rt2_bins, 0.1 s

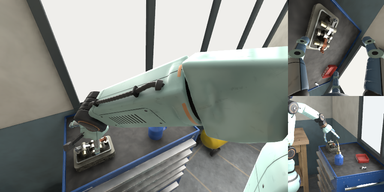R 435 207 161, 56 14 -82, 83 -7 55, 142, tips 0 -82 147, 71 41 147, -71 41 147. Base. Camera 52 170 566, 73 -37 -58, -45 -89 0

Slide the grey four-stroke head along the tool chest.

0 129 134 119 121 129 127 0 128 128 128 128 128 128 128 128 128 128 128 128
